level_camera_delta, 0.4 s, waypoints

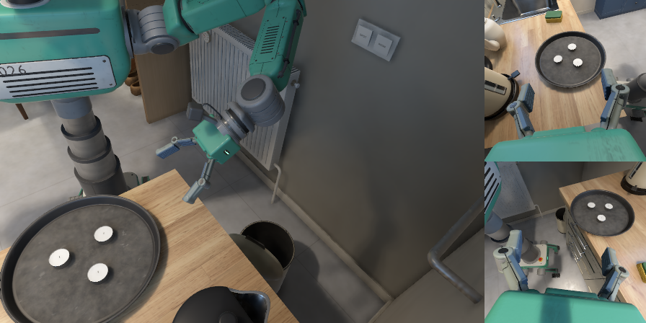R -570 438 384, 80 55 24, 15 20 -97, 116. L -95 459 379, -72 55 -42, -54 -7 84, 103. Base. Camera 1547, 6 73 68, 100 -8 0

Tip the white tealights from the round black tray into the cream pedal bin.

R500500500500500500500 L475522511533490505490 B500500500
